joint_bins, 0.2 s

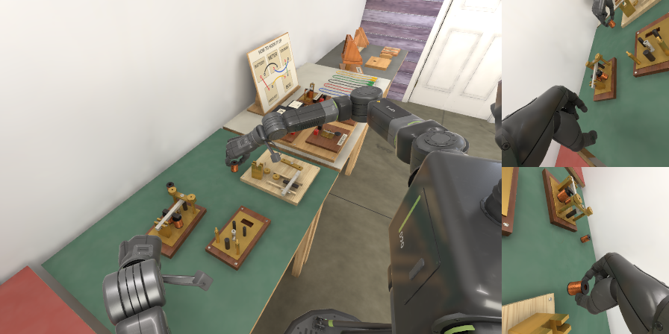R joints 74 67 -85 98 58 -36 1, 557 -351 79, 31 -24 -92, 79 60 11, 11, tips 15 28 124, 15 64 125, 7 45 63, -10 42 57, -21 41 52. L joints 67 40 -56 96 70 -60 -21, 571 129 162, 33 2 -94, -45 88 -14, 25, tips 15 -19 124, 15 -74 125, 6 -44 75, -10 -40 66, -21 -39 60. Torso joints 318. Base. Camera 268 327 713, 23 -71 -66, -95 -32 0

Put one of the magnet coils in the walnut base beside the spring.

126 123 133 152 106 111 154 0 128 128 128 128 128 128 128 129 127 128 129 127 128 129 127 128 128 128 128 128 128 128 66 128 128 128 128 128 128 128 128 128 128 128 128 128 128 128 128 128 128 128
